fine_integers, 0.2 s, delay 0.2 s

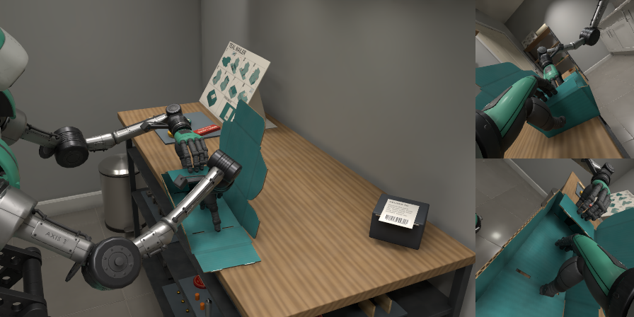R 590 -56 796, 8 1 -100, 6 100 1, 96, tips 15 -7 123, 21 106 124, 4 106 125, -13 107 121, -28 105 102. L 591 116 849, -2 -59 -81, 4 81 -59, 54, tips 15 -14 125, 22 -82 125, 5 -85 125, -13 -79 122, -28 -83 109. Base. Camera 215 -1054 1452, 37 83 -42, 91 -41 1
58980,-5600,79568,919,30646,168,9600,1512,-692,12321,2125,10595,12408,361,10638,12538,-1259,10736,12119,-2794,10462,10205,59101,11639,84947,-667,-29856,9670,5437,1518,-1397,12467,2162,-8216,12536,464,-8452,12500,-1252,-7904,12169,-2753,-8309,10914,0,0,0

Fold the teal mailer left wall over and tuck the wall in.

58971,-5660,78411,863,30815,-75,9600,1669,-798,12265,2144,10587,12397,450,10965,12559,-1253,10721,12123,-2776,10411,10218,59894,11263,82146,-140,-32625,5802,4733,1515,-1503,12467,2060,-8081,12541,401,-8590,12535,-1254,-8094,12171,-2752,-8318,10900,16,2,-3
